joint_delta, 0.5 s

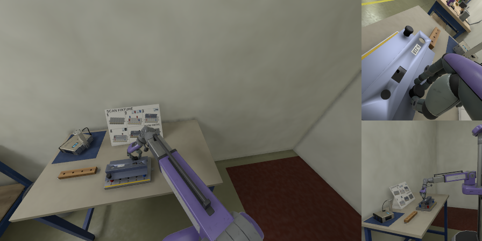R joints -17 85 125 36 -72 -73, 621 292 92, -2 0 -100, 12 99 0, 21, tips 14 29 122, 25 65 123, 6 65 122, -8 29 65, -17 31 57. Torso joints 709. Base. Head -16 39. Camera 38 148 840, 74 -22 -63, -28 -96 0

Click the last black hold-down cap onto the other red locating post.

R500535497494472521518t501492499i499509500m500510500r500499506l500500509 B500500500
